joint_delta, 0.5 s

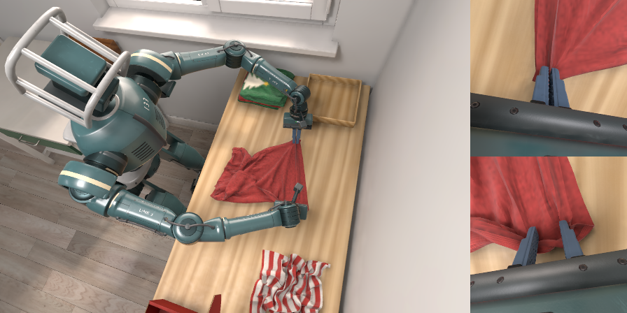R joints 76 7 -91 36 -74 67 -73, 612 -35 18, 0 40 -92, 99 10 4, 33. L joints 71 43 -84 65 -77 66 -67, 570 246 18, 6 -41 -91, -99 -13 -1, 3. Torso joints 358. Base. Camera 627 -311 1045, -25 37 -89, 94 29 -14

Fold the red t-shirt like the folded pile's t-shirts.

R482518532492529493453500 L500500501487504510484499 B500500500
